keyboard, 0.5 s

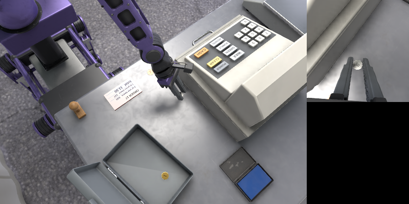R 111 716 301, 45 87 -19, -38 0 -92, 21. Camera 766, 1 94 35, 100 -1 0

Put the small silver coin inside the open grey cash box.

> a30 r37 s47 e5 x21
